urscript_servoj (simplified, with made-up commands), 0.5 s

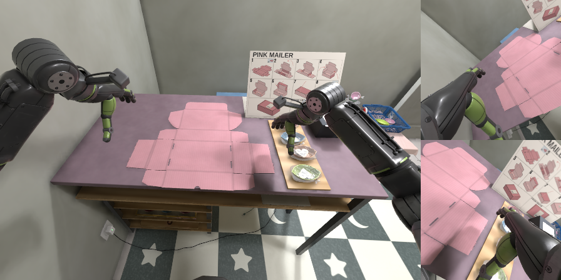R joints 57 38 -46 88 54 -86 33, 543 -218 910, -22 9 -97, 97 5 -22, 96, tips 15 -36 107, 21 130 107, 4 131 108, -13 131 105, -31 125 83. L joints 59 52 -34 117 57 -102 42, 462 265 1046, 0 1 -100, -100 0 0, 96, tips 15 37 106, 21 -130 107, 4 -130 108, -13 -131 104, -31 -125 83. Torso joints 394. Base. Head 3 46. Camera 78 5 1368, 71 3 -71, 5 -100 0
right: servoj([0.9901, 0.6622, -0.7962, 1.5384, 0.9391, -1.5084, 0.5821])
right: rq_move(0)
right: set_thumb([0.015, -0.036, 0.107])
right: set_index([0.021, 0.130, 0.107])
right: set_middle([0.004, 0.131, 0.108])
right: set_ring([-0.013, 0.131, 0.105])
right: set_little([-0.031, 0.125, 0.083])
left: servoj([1.0376, 0.9031, -0.5850, 2.0463, 0.9878, -1.7767, 0.7391])
left: rq_move(0)
left: set_thumb([0.015, 0.037, 0.106])
left: set_index([0.021, -0.130, 0.107])
left: set_middle([0.004, -0.130, 0.108])
left: set_ring([-0.013, -0.131, 0.104])
left: set_little([-0.031, -0.125, 0.083])
set_torso([0.394])
set_base([0.000, 0.000, 0.0000])
set_head([0.0503, 0.8002])

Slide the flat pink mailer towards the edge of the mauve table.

right: servoj([1.1240, 0.5464, -0.9691, 1.5117, 0.8728, -1.5197, 0.6452])
right: set_little([-0.031, 0.126, 0.084])
left: servoj([1.0383, 0.9031, -0.5841, 2.0468, 0.9887, -1.7773, 0.7398])
left: set_thumb([0.014, 0.036, 0.106])
left: set_middle([0.004, -0.131, 0.108])
left: set_ring([-0.013, -0.130, 0.105])
left: set_little([-0.031, -0.126, 0.084])
set_base([0.000, 0.000, 0.0003])
